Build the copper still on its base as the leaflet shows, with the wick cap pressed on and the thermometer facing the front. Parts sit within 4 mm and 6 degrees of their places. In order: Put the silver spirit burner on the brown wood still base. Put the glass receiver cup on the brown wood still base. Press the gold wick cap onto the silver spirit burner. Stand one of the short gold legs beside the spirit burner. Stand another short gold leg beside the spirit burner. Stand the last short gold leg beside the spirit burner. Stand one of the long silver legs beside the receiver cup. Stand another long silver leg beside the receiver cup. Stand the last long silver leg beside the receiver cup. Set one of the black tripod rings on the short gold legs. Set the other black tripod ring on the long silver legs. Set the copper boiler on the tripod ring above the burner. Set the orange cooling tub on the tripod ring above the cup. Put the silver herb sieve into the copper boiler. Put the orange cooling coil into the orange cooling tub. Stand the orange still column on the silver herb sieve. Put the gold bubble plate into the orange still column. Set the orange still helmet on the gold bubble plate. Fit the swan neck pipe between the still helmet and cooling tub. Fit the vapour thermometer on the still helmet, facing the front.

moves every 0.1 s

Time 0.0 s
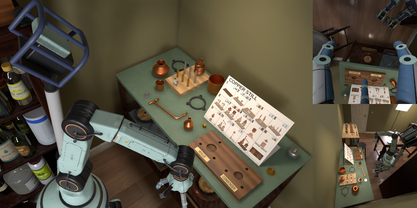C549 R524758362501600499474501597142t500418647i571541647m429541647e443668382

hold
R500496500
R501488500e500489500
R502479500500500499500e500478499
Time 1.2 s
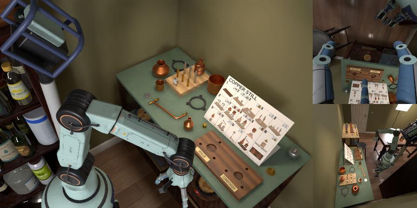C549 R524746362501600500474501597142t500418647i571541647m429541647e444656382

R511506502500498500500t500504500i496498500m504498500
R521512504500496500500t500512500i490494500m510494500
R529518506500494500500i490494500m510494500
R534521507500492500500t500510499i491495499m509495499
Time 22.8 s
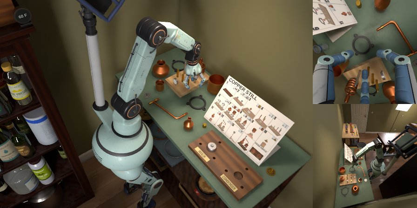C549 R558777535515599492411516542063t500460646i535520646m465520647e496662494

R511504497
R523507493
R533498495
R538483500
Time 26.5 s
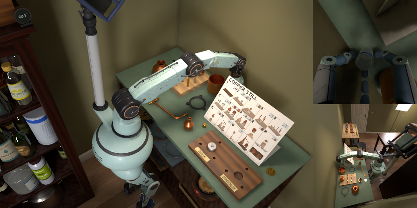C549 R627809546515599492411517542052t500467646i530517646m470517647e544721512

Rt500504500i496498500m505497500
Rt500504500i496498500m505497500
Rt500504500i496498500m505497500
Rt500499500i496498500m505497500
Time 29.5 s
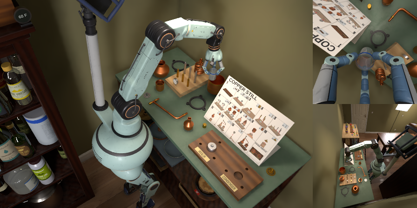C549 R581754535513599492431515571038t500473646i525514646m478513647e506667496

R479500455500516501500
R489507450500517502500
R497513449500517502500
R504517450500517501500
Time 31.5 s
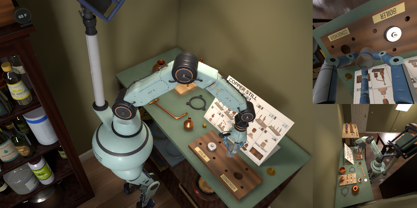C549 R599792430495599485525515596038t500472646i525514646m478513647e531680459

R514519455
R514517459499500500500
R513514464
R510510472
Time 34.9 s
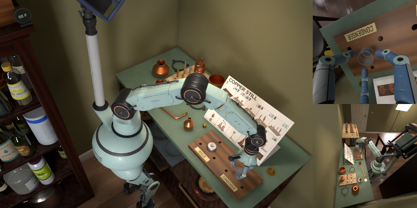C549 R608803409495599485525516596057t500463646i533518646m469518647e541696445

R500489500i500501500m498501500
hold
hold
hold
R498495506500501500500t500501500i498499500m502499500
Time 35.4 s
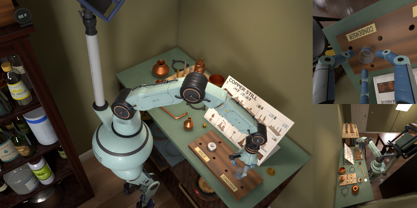C549 R608800408494599485525516596059t500462646i533519646m467519647e540695446

R495490513500502499500t500505499i494497499m507496498
R491491522501503499500t500502500i499500500m502499500
R488494530501505499500t500506499i494497499m507496499
R484498537501507499500t500501500i499499500m501500500
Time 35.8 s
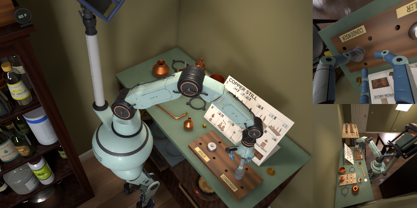C549 R605797416495599486529515595052t500465646i530517646m471517646e537689450

R482501544502508498500t500505499i493496499m506496499
R481503547502508498500t500498501i502501501m497502501
R481503547503508499500t500498501
R481504547503509499500
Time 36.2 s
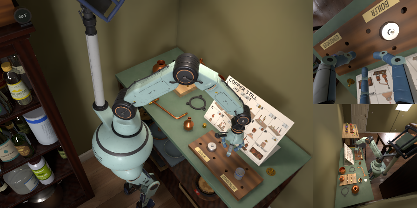C549 R596797437497599489542511590049t500466646i528516646m472516646e532681460

R480506547503510498500
R480506548503510498500
R481506547503509499500
R481507546503509499500
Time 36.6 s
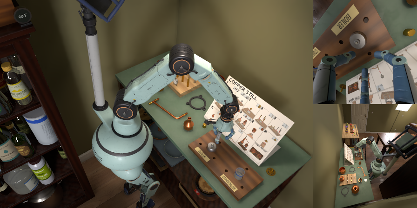C549 R587800458499600493554506584052t500466647i529517646m471517647e527676469

R481507547503509499500
R481508547503509499500
R482510545503508499500
R483512540503507499500
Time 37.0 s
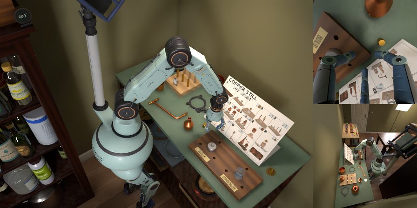C549 R579804479500600497565502576052t500466647i529517646m471517647e524674477

R486512534502505499500
R490513525502504500500
R494514516502503500500
R497509507
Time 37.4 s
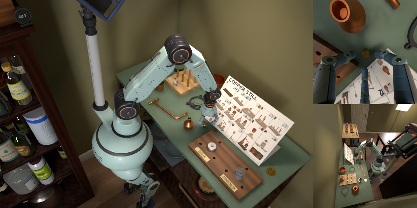C549 R574810490501600500570500571052t500466647i529517646m471517647e525675483

hold
hold
hold
R501509499t500505500i496498500m504497500
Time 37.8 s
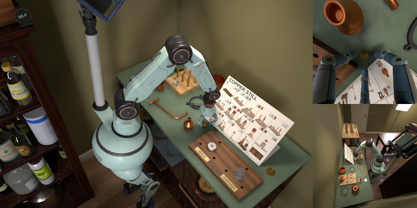C549 R574810491501600500570499571052t500466647i529517646m471517647e525676483

R501518499
R501520500t500505500i496498500m504497500
R501515500t500505500i496498500m505498500
R500508500t500505500i496498500m505498500
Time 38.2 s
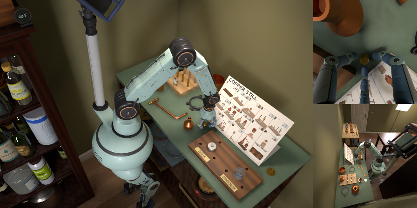C549 R574818491501600500570499571041t500472647i525515646m475514647e530680484

Rt500505500i496498500m505498500
Rt500505500i496498500m504497500
Rt500505500i496498500m504497500
Rt500505500i496498500m504497500
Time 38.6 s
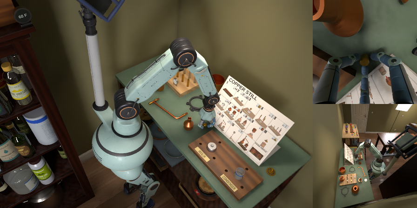C549 R574818491501600500570499571029t500478647i520512646m481511647e530680484

Rt500505500i496497500m505497500
Rt500505500i496497500m505498500
Rt500505500i496497500m505497500
Rt500501500i496498500m501500500
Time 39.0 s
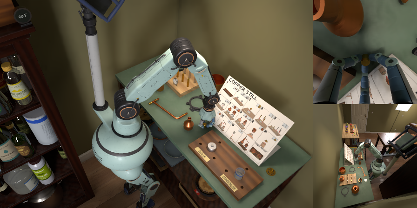C549 R574818491501600500570499571019t500483647i517510647m485509648e530680484

Rt500506497i493496496m508495495
Rt500513493i485491491m516490490
hold
R500499500
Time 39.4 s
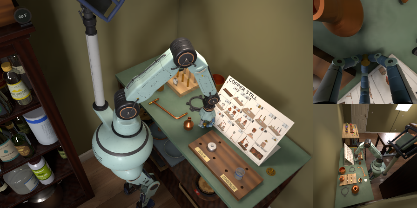C549 R574818491501600500570499571017t500485646i515509646m486508646e530680484

R500493500
R500486499
R500481494
R501478487
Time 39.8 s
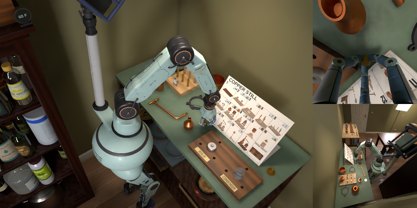C549 R574812489501600500570499571017t500485646i515509646m486508646e527677483

R502477476
R503477466
R504479460
R505482457t500512494i485491492m516491491
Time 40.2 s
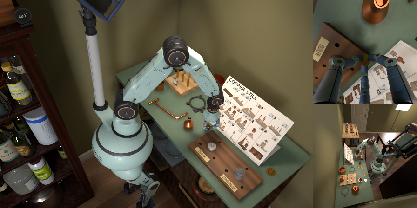C549 R576802474501600500570499571017t500485646i515509646m486508646e521672475

R505484456t500514493i483490490m518490489
R504486457t500516492i481489489m520489488
R504491461t500516491i480488488m521488487
R504496467
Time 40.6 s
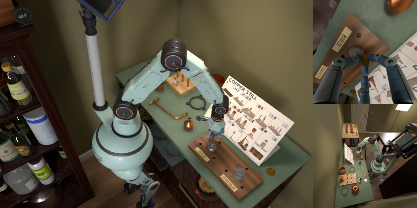C549 R578797456501600500570499571016t500485646i515509646m486508646e519670467

R502504476
R501509485499499500500
R501507493
hold
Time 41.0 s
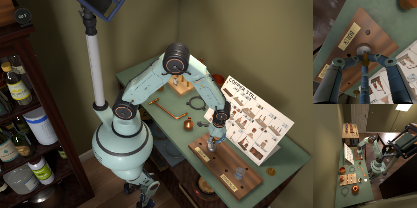C549 R579800450501600500570500572016t500485646i515509646m486508646e522672463

hold
hold
R500501500
R500502498
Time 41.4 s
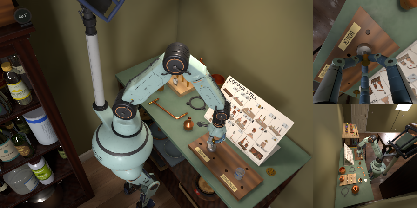C549 R578800450501600500570500572016t500485646i515509646m486508646e522672463

R499503498
R500504499
R500505500
R500505500
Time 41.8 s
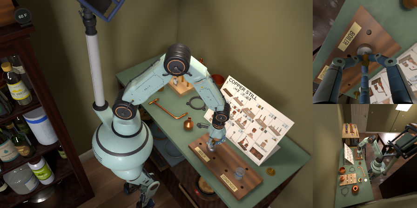C549 R578802449501600499570500572016t500485646i515509646m486508646e523673463

R500505500
R500505500
R500505500
R500505500
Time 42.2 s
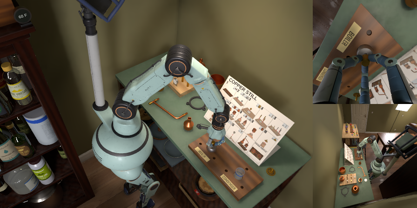C549 R578804449501600500570500572016t500485646i515509646m486508646e524674462

R500505500
R500505500
R500505500
R500505500
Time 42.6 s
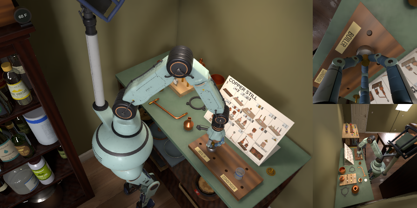C549 R578806449501600500570500572016t500485646i515509646m486508646e525675462

R500505500
R500506500
R500506500
R500507500
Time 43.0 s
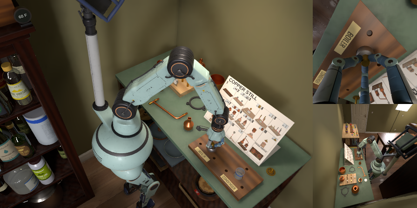C549 R578808449501600499570499572016t500485646i515509646m486508646e526676462

R500507500
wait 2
R500503500t500508497i490493495m511494495
R500501500t500499500i499500500m501500500
R500501500t500498500i502501500m498501500
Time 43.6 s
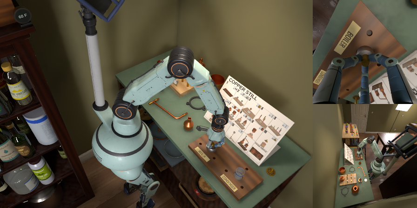C549 R579808449501600500570500572018t500484646i516509646m485509646e526676462

R500499500t500496500i503502500m497502500
R499492500t500489500i509505500m491505500
R499483502t500487500i511506500m489507500
R497477509501501500500t500491500i507504500m492505500
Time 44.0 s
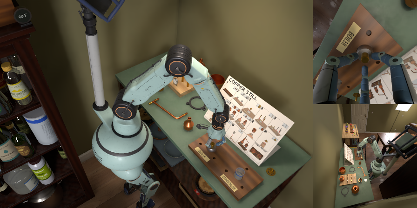C549 R578803450501600500570499572040t500472646i525514646m476514646e524674463

R495475519
R491478533500501500500
R488485545
R487489550500501500500
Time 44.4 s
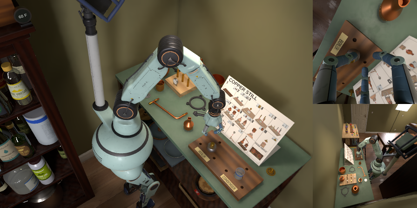C549 R575795463502600500571499571044t500470646i526515646m474515646e516668469

R486492551500502501500
R486494551501502501500
R486495552501502500500
R485495552501502500500
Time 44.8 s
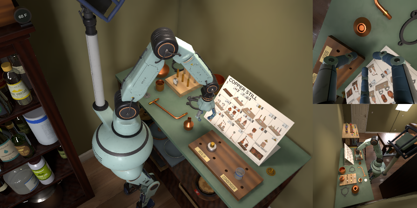C549 R567792488502600500573499568044t500470646i526515646m474515646e509664478

R486495552501502501500
R486496551501502501500
R486496552501502500500
R487496552501502500500
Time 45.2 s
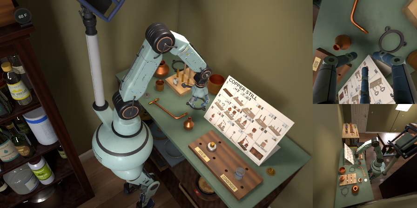C549 R561790511501600500575499566044t500470646i526515646m474515646e505664487

R487496552501502500500
R486496553501502500500
R486495553501502501500
R486496552501502501500
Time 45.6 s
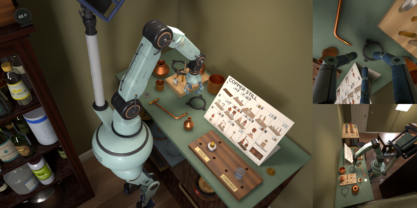C549 R555788531501600500577499564044t500470646i526515646m474515646e503665495

R486496551501502500500
R486496552501502500500
R486496552500502501500
R486497552500502501500
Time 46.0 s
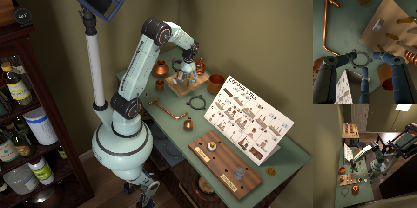C549 R548786556501600499579500561044t500470646i526515646m474515646e502668505

R486497552501502500500
R486498551501502500500
R486500551501502500500
R488503547
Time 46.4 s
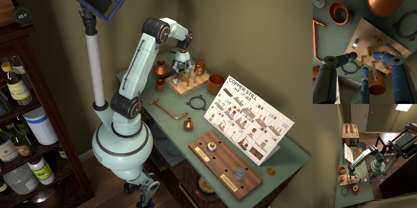C549 R541785579501600500581499558044t500470646i526515646m474515646e501674516

R490505540501501500500
R492508529
R495510519
R498507509
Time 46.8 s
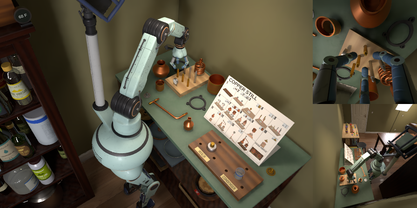C549 R538788590501600500582499558044t500470646i526515646m474515646e501681525

hold
R500500500
hold
R500503500t500504500i497498500m504498500
R500514500
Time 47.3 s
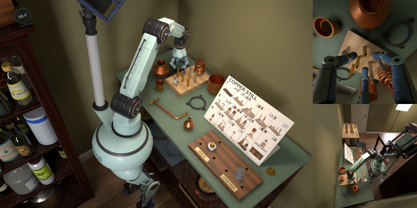C549 R538789590501600501582499558042t500471646i526515646m475515646e501681525

R500526500m504497500
R501529500t500504500i497498500m504497500
R501524500i497498500m504497500
R500513499t500504500m504498500
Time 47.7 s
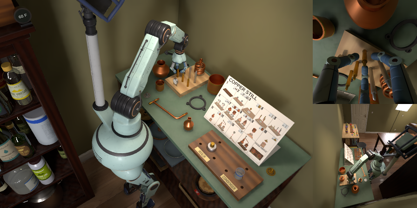C549 R538800590501600500582499558032t500476646i522513646m480512646e503686529

Rt500504500i497498500m504498500
R500500500i497498500m504498500
Rt500504500i497498500m504498500
Ri497498500m504498500
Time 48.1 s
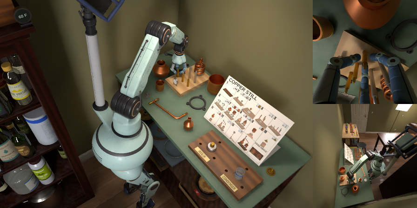C549 R538801590501600501582499558023t500481646i519511646m484509646e503686529

Rt500504500i497498500m504497500
Rt500504501i497498501m504497500
Ri497498501m504497500
Rt500504500i496498500m504498500
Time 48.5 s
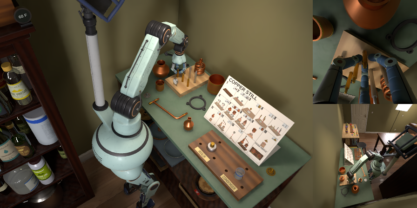C549 R538801590501600501582499558014t500485647i515508647m489506647e503686529

Rt500506500i495497500m505497500
Rt500501500i495497500m501500500
Rt500503498i496498498m505497497
R500499500t500509495i489494493m512493492
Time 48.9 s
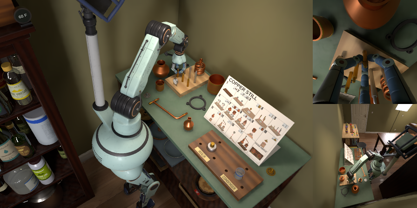C549 R538801590501600501582499558010t500486647i513507648m490506647e503686529

R500492500t500512493i486492491m515491490
R500483500t500511494m514492491
R500473500m513492492
R500465499m514492491
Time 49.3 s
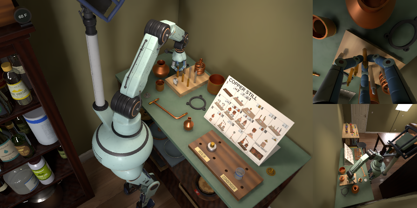C549 R538796590501600501582499558008t500488646i512507647m491505646e502683527

R501457494t500512494i485491490m516491490
R502452488t500514493i483490489m518490489
R504454477t500515492i482489488m518489487
R506461467
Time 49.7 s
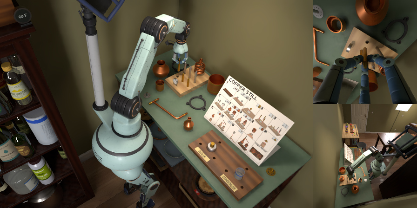C549 R539775585501600501582498558008t500488646i512507646m491505646e498674517

R507471458
R508481452
R509490448
R510497447
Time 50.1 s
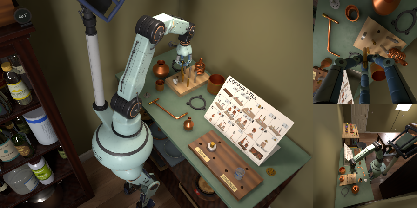C549 R543766568501600501582498558007t500488646i512507646m491505646e494664502

R510503447
R510506447
R510507447
R509507447
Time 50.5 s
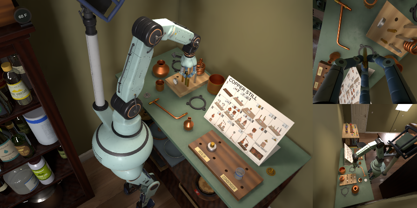C549 R548768541501600501581498558007t500488646i512507646m491505646e492660491

R509507448
R510507448
R510507447
R510507447
